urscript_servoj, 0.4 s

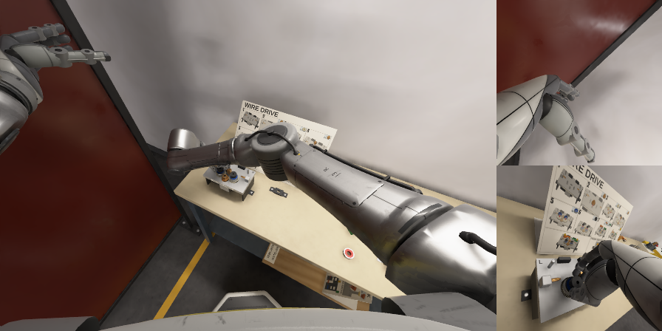R joints 76 -6 -96 51 64 -96 149, 644 90 127, 0 0 -100, 33 -94 0, 22, tips 15 30 134, 26 69 135, 6 69 135, -11 46 60. L joints 25 72 12 144 -147 77 -41, 552 291 634, 83 -56 -10, -56 -82 -7, 104, tips 9 10 133, 25 -112 135, 6 -113 135, -11 -113 131. Torso joints 890. Base. Camera 132 0 782, 62 -4 -78, -5 -100 0
servoj([1.3224, -0.1066, -1.6840, 0.8988, 1.1224, -1.6788, 2.6033]) # right
rq_move(200) # right
set_thumb([0.015, 0.030, 0.134]) # right
set_index([0.026, 0.069, 0.135]) # right
set_middle([0.006, 0.069, 0.135]) # right
set_ring([-0.011, 0.046, 0.060]) # right
servoj([0.4288, 1.2641, 0.2015, 2.5171, -2.5722, 1.3406, -0.7105]) # left
rq_move(0) # left
set_thumb([0.009, 0.010, 0.133]) # left
set_index([0.025, -0.112, 0.135]) # left
set_middle([0.006, -0.113, 0.135]) # left
set_ring([-0.011, -0.113, 0.131]) # left
set_torso([0.890])
set_base([0.000, 0.000, 0.0000])

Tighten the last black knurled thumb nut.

servoj([1.3788, 0.1752, -1.8709, 1.4213, 0.7956, -1.3118, 2.2408]) # right
rq_move(178) # right
set_thumb([0.014, 0.026, 0.134]) # right
set_index([0.026, 0.072, 0.135]) # right
set_middle([0.006, 0.073, 0.134]) # right
set_ring([-0.011, 0.045, 0.061]) # right
servoj([0.4269, 1.2653, 0.2043, 2.5170, -2.5706, 1.3396, -0.7102]) # left
set_base([0.000, 0.000, 0.0001])
